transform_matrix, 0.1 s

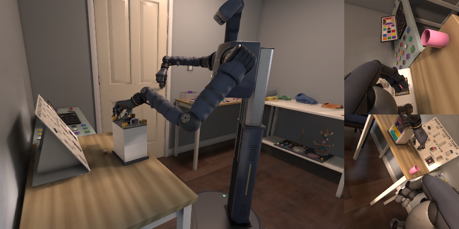R 420 -431 267, 0 1 -100, 34 94 1, 29, tips 15 25 124, 24 69 125, 6 69 125, -10 40 66, -22 40 59. L 640 69 129, 47 38 -80, -74 66 -11, 27, tips 15 -26 124, 24 -68 125, 6 -68 125, -10 -40 66, -21 -39 60. Base. Camera 353 1054 437, -1 -97 -26, -100 0 3
right matrix: -0.940 0.341 0.001 0.420 0.341 0.940 0.005 -0.431 0.000 0.005 -1.000 0.267; gripper: 0.029; thumb: 0.015 0.025 0.124; index: 0.024 0.069 0.125; middle: 0.006 0.069 0.125; ring: -0.010 0.040 0.066; little: -0.022 0.040 0.059
left matrix: -0.483 -0.741 0.467 0.640 -0.643 0.662 0.385 0.069 -0.594 -0.114 -0.796 0.129; gripper: 0.027; thumb: 0.015 -0.026 0.124; index: 0.024 -0.068 0.125; middle: 0.006 -0.068 0.125; ring: -0.010 -0.040 0.066; little: -0.021 -0.039 0.060
base: 0.000 0.000 0.000

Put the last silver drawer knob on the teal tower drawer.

right matrix: -0.940 0.340 0.001 0.420 0.340 0.940 0.005 -0.430 0.001 0.005 -1.000 0.267; little: -0.021 0.040 0.059
left matrix: -0.511 -0.774 0.373 0.659 -0.724 0.622 0.298 0.076 -0.463 -0.118 -0.879 0.129; thumb: 0.015 -0.025 0.124; little: -0.022 -0.039 0.059
